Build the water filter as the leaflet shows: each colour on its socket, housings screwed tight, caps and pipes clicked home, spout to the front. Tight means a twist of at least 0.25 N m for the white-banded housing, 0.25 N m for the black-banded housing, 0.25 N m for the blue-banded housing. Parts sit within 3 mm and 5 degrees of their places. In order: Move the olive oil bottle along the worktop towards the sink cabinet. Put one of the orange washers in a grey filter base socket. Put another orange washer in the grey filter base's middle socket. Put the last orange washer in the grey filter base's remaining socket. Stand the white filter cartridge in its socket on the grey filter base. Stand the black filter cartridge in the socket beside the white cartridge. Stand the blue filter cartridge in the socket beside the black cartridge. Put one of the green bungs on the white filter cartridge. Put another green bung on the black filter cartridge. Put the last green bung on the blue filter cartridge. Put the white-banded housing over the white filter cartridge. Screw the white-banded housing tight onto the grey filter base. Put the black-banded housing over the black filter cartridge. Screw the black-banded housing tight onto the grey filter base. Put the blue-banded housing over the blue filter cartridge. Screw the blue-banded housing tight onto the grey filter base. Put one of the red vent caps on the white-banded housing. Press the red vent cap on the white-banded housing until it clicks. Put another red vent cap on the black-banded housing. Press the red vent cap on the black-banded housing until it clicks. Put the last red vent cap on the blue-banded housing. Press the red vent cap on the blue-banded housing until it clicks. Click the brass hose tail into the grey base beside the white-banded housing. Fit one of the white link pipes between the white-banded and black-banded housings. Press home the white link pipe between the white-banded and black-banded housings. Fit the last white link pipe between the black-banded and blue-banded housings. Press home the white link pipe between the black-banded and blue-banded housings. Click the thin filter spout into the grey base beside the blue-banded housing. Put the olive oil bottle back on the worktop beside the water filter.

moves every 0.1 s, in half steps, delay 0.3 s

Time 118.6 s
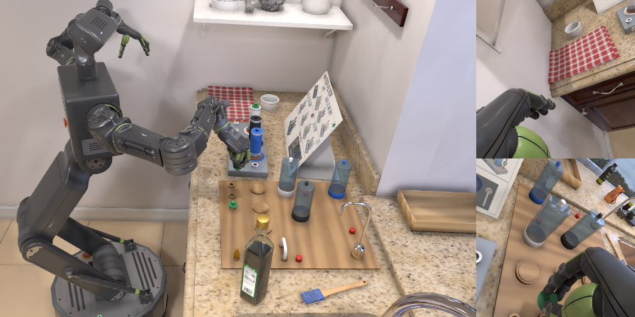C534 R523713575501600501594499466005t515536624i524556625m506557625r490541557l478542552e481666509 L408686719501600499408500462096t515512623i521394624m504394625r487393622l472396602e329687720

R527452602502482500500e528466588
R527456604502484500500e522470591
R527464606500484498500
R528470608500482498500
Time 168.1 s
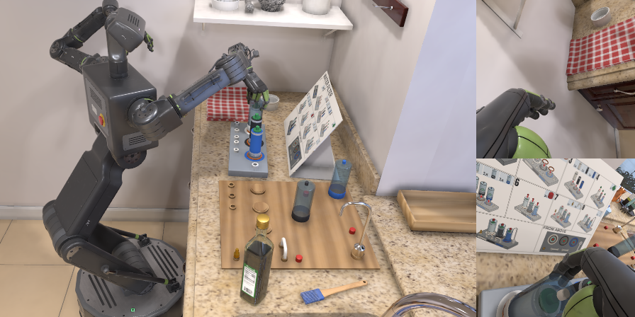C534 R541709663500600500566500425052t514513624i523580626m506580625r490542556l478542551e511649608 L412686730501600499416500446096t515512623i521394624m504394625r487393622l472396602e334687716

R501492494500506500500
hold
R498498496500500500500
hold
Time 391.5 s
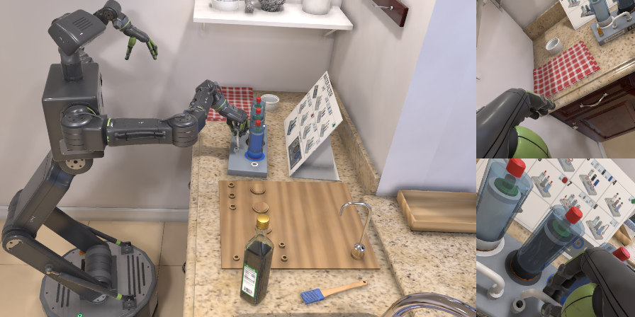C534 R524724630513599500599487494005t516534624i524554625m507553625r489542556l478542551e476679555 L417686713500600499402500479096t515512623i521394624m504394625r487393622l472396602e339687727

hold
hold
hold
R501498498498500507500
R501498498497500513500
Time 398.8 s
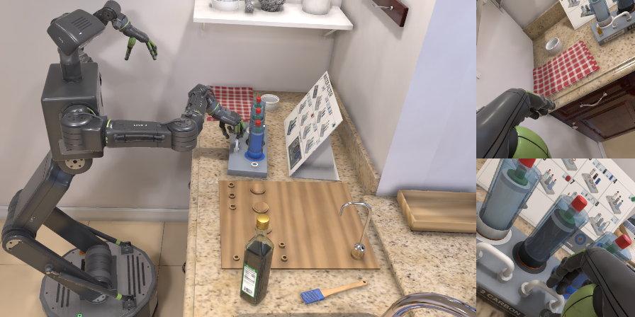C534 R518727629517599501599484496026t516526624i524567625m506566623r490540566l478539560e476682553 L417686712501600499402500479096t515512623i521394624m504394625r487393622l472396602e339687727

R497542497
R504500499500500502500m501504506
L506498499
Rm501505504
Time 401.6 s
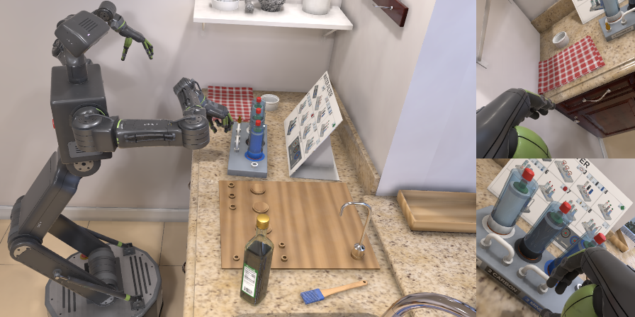C534 R509718629517598503598483509027t516526624i524568625m507567625r490540566l478539560e493676549 L412686711501600499406501466096t515512623i521394624m504394625r487393622l472396602e334687716

B525478551
B517485536
B508493518
hold
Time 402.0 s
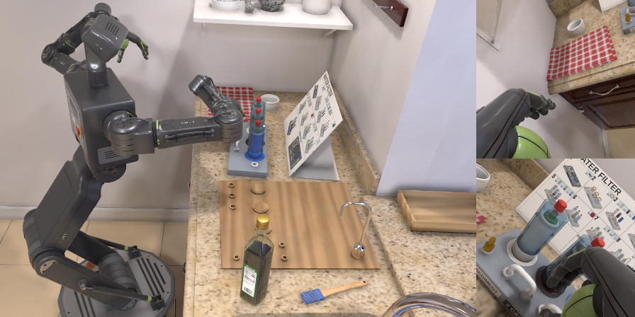C534 R518718645516599506595483526027t516526624i524568625m507567625r490540566l478539560e516676564 L408686708500600499414500450096t515512623i521394624m504394625r487393622l472396602e328687698

hold
hold
hold
hold
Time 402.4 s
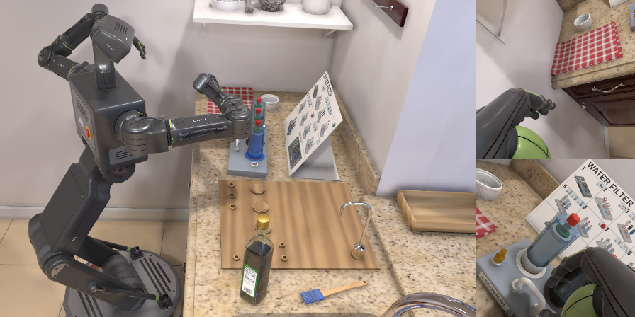C534 R518718648516599506594483529027t516526624i524568625m507567625r490540566l478539560e519676567 L406686708501600499415500447096t515512623i521394624m504394625r487393622l472396602e327687695

hold
hold
hold
R498494498t499498500i500502500m500503500
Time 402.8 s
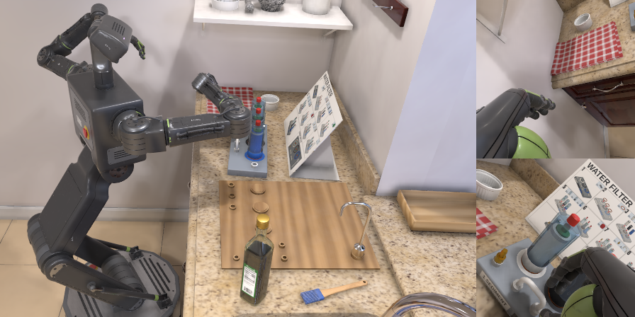C534 R519718648516599506594483529027t516526624i524568625m507567625r490540566l478539560e519676567 L407686708501600499415500447096t515512623i521394624m504394625r487393622l472396602e328687695

R498474496502506500500t499486500i500513500m500514500
R501450492504510502500i500514500m500515500
R502426482506516503500t500489500e494450497
R505414470506520503500e489416485
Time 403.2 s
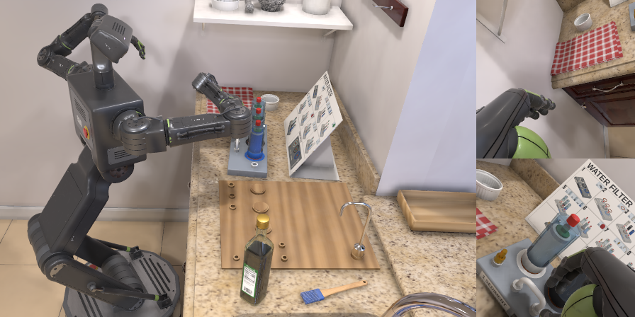C534 R518716648516599506595483527035t515522624i524572625m507572625r490540566l478539560e519675567 L406686708501600499415500447096t515512623i521394624m504394625r487393622l472396602e328687695

R509416453506520505500e486400462
R514430435506520505500e487418443
R522446414508522503500e491440423
R532464399508524503500e497468407
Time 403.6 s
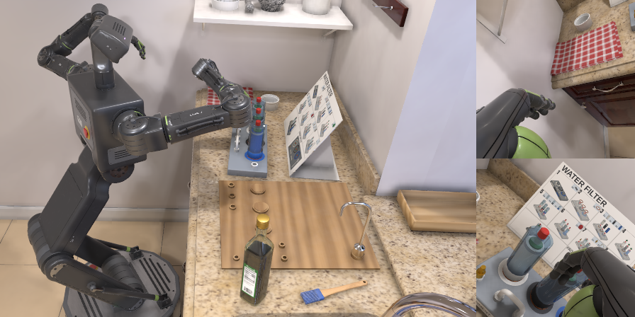C534 R519700642514599509598485514056t515511624i524582625m507583625r490540566l478539560e517660563 L406686708501600499415500447096t515512623i521394624m504394625r487393622l472396602e328687695

R539482389508524503500e500496400
R541498385508526503500e500518398
R543506384508526503500e494526397
R545514388508526503500e488530396
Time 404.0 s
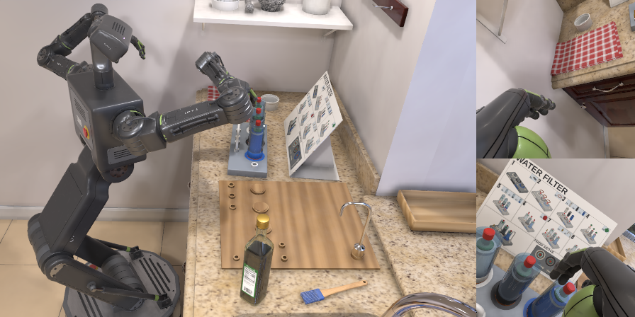C534 R526692621514598512599486496056t515511624i524582625m507583625r490540566l478539560e516652543 L406686708501600499415500447096t515512623i521394624m504394625r487393622l472396602e328687695

R547522390508526501500
R549526388508526501500 L500498498
R549530390508526501500
R548532394508526501500
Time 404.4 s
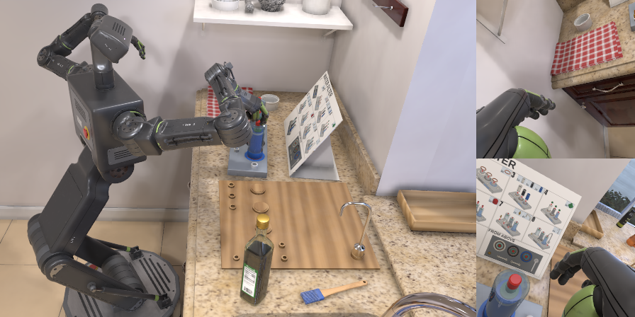C534 R536695597515597516596489475056t515511624i524582625m507583625r490540566l478539560e513659519 L406686708501600499415500447096t515512623i521394624m504394625r487393622l472396602e328687695

R550534394508526499500
R552536395508526499500
R552538399508526499500
R552540399508526497500
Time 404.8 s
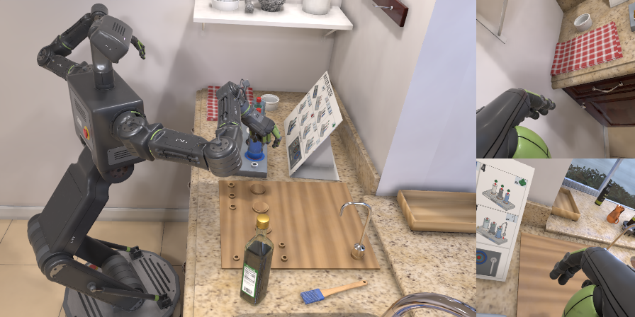C534 R547702573519596520589492456056t515511624i524582625m507583625r490540566l478539560e505670500 L406686707501600499415500447096t515512623i521394624m504394625r487393622l472396602e328687695

R554540399508526497500
R556540401508526497500
R556542403509526495500
R556544403507526495500
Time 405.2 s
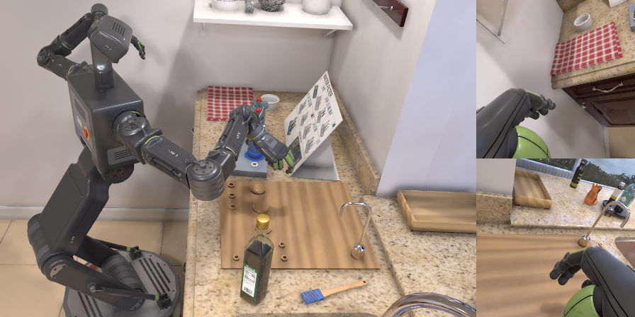C534 R559711551524595522579494439057t515511624i524582625m507583625r490540566l478539560e495678487 L406686707501600499415500447096t515512623i521394624m504394625r487393622l472396602e328687695

R557544405506526497500
R561544405507526495500
R563544408507526495500
R565542410507526495500
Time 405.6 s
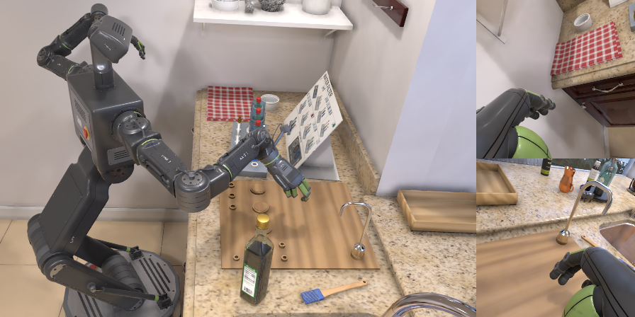C534 R572720529531593522566497425057t515511624i524582625m507583625r490540566l478539560e488682482 L406686707501600499415500447096t515512623i521394624m504394625r487393622l472396602e328687695

R567542414507526493500
R568542416507526493500
R572538424507526493500
R570530436505524492500e547494539 Le500500502
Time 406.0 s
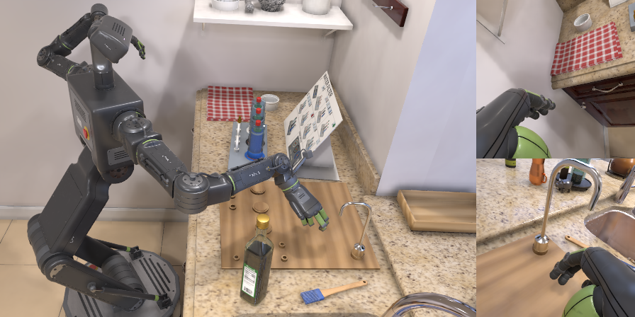C534 R587730509538590521549499413057t515511624i524582625m507583625r490540566l478539560e489682483 L406686707501600499415500447096t515512623i521394624m504394625r487393622l472396602e328687695

R560520458503518494500e546492541
R548506477503512494500
R527502493
R508496501500502498500
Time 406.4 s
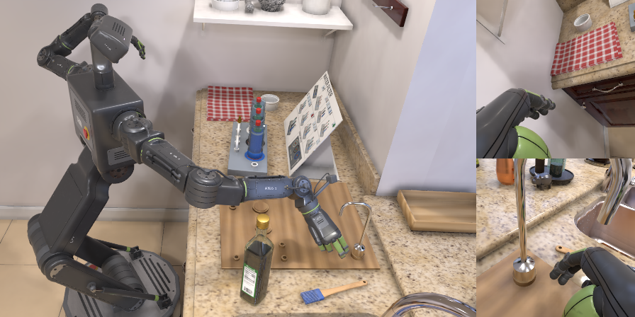C534 R602737494546587517534501406057t515511624i524582625m507583625r490540566l478539560e498681490 L407686707501600500415500447096t515512623i521394624m504394625r487393622l472396602e328687695

R500496504
hold
hold
hold
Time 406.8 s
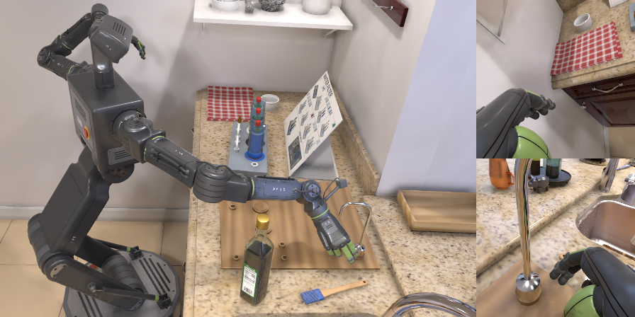C534 R605738493547587517532501405057t515511624i524582625m507583625r490540566l478539560e501682493 L407686707501600499415500447096t515512623i521394624m504394625r487393622l472396602e328687695

R500498504
R499498506
hold
hold
hold
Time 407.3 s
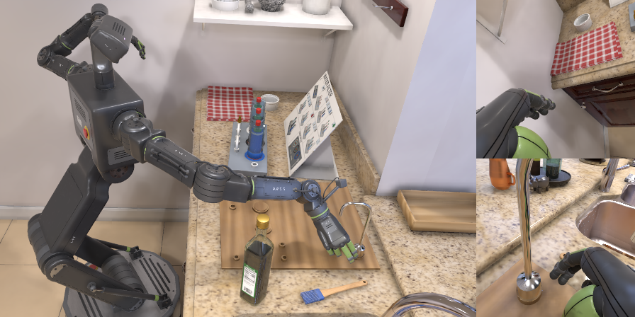C534 R605738493547587517532501405057t515511624i524582625m507583625r490540566l478539560e501682493 L407686707501600499415500447096t515512623i521394624m504394625r487393622l472396602e328687695

R520498500t500506500i500495500m500495500
R540498500500502502500
R546498502t500506500i500495500m500495500
R540498504t500504500i500495500m500495500
R520498502t500504500m500495500
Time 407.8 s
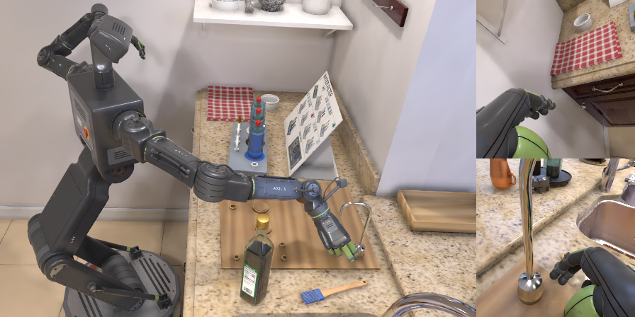C534 R608738493547587517531501405051t515514624i524580625m507580625r490540566l478539560e505682497 L406686707501600500415500447096t515512623i521394624m504394625r487393622l472396602e328687695

R504496500i500495500m500495500
Rt500504500i500496500m500495500
Rt500504500i500496500m500495500
Rt500504500i500496500m500495500
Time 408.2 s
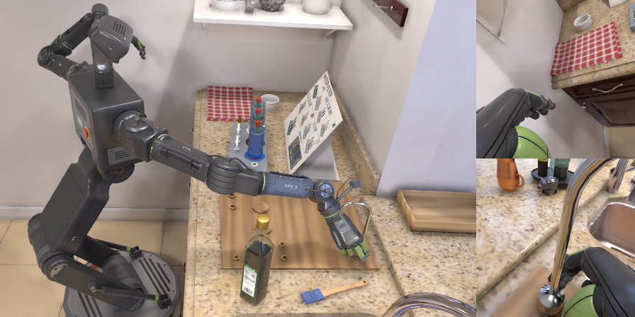C534 R615738494546587516531502405040t515519624i524574625m507574625r490540566l478539560e509683504 L407686707501600499415500447096t515512623i521394624m504394625r487393622l472396602e328687695

Rt500504500i500496500m500495500
Rt500499500i500496500m500499500
Rt500503499i500499500m500498499
Rt501511498i499497499m500495498r500500498l501500498
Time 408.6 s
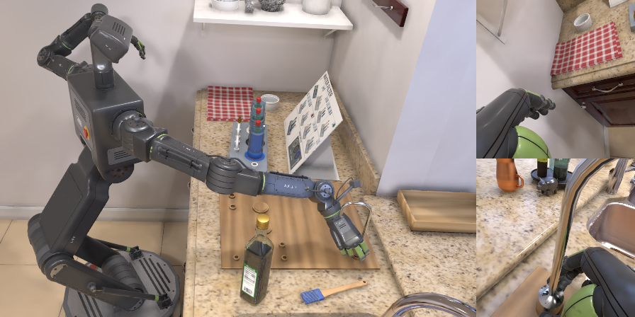C534 R615738494547587516531501405031t515523624i524569625m507568625r490540566l478539560e509683504 L407686707501600499415500447096t515512623i521394624m504394625r487393622l472396602e328687695

Rt501518496i499494498m499492497r500500497
Rt501519495i499492498m499491497l501500497
Rt501519495i499491498m499490497r500500497
Rr500500497l501500498
Rl500500498
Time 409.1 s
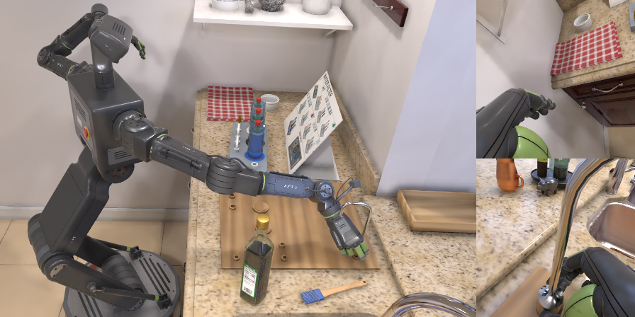C534 R615738494547587516531501405028t515525624i524568625m506567625r490540564l479539558e509683504 L407686707501600499415500447096t515512623i521394624m504394625r487393622l472396602e328687695

Rr500500497l500500498
R500496498
Rm500491497r500501497l500501498
hold
R498498500
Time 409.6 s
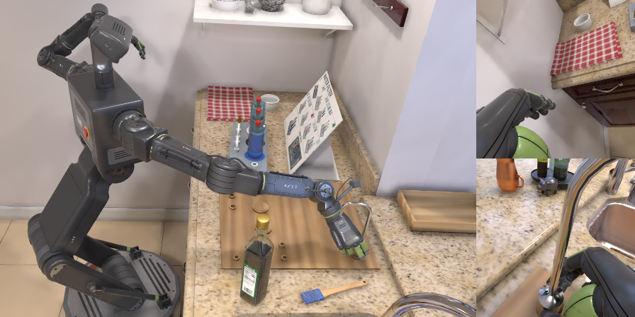C534 R615738494547587516531501405027t515525624i524568625m506566625r490540560l479540554e509683504 L407686707501600499415500447096t515512623i521394624m504394625r487393622l472396602e328687695

Rr500501498l500501498
R498484500
R498462500
R500446500r499502499
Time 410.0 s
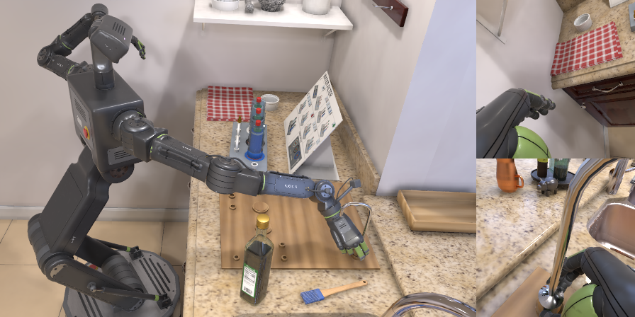C534 R615738493547587516531501405027t515525624i524568625m506566625r490541558l478541553e509683504 L407686707501600499415500447096t515512623i521394624m504394625r487393622l472396602e328687695

R498444500
R498458502
R498478502
hold
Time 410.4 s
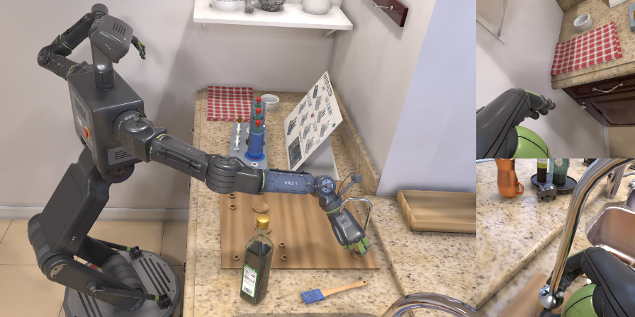C534 R615730493547587516531501405027t515525624i524568625m506567625r490543556l478541551e508680502 L407686707501600499415500447096t515512623i521394624m504394625r487393622l472396602e328687695

hold
hold
R498498500 B498503499
B492511497
